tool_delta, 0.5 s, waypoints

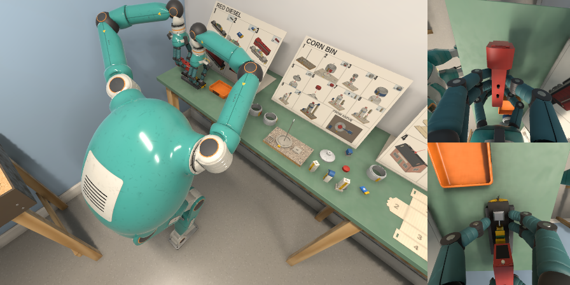R -45 693 913, 0 100 1, -68 1 -73, 31, tips 0 -23 144, 12 25 146, -12 25 146. L -113 642 969, 13 98 -12, 67 0 74, 16, tips 0 16 144, 12 -16 146, -12 -16 146. Base. Camera 1588, 3 80 60, 100 -4 0

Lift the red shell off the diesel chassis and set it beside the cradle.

R488500462500492500510t500494501i500504500m500503500 L519431520501500500485t500475486i500523490m500523490 B500500500
